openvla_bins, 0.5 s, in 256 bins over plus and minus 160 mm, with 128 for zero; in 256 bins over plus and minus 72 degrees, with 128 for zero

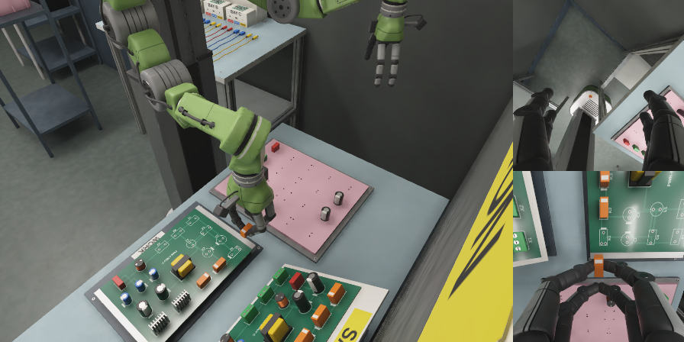R -10 116 752, 4 70 71, -78 -43 46, 6, tips 19 -10 145, 18 12 145, -18 5 145, -18 -4 145. L 344 -289 960, 3 70 71, -5 71 -70, 126, tips 18 74 147, 18 -74 147, -18 -74 147, -18 74 147. Base. Camera 682, -3 -70 -71

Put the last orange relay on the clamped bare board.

108 156 136 128 128 128 0 128 128 128 128 128 128 128 128 128 128 128 128 128 128 128 128 128 128 255 128 128 128 128 128 128 128 128 128 128 128 128 128 128 128
